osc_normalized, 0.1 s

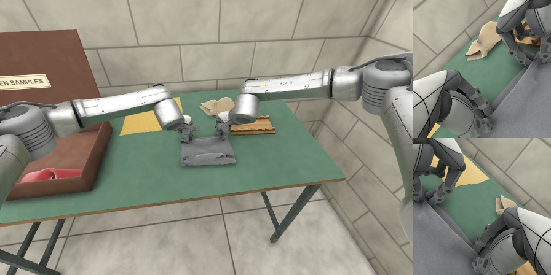R 702 -145 837, 3 0 -100, 96 27 2, 6, tips 16 37 134, 26 59 135, 7 60 135, -11 43 71. L 698 3 837, 3 0 -100, -96 28 -2, 4, tips 17 -39 135, 26 -59 136, 7 -61 136, -11 -43 71. Base. Camera 135 -10 1374, 72 -9 -69, -12 -99 0

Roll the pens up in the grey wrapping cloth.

[-0.007, -0.002, 0.002, 0.000, 0.000, 0.000, 1.00, 0.001, 0.008, 0.000, 0.000, -0.007, 0.001, 0.000, -0.011, 0.000, 0.000, 0.000, 0.000, -0.006, -0.001, -0.001, 0.000, 0.000, 0.000, 1.00, 0.002, -0.010, 0.000, 0.000, 0.011, -0.001, 0.000, 0.013, 0.000, 0.000, 0.000, 0.000, 0.000, 0.000, 0.000]
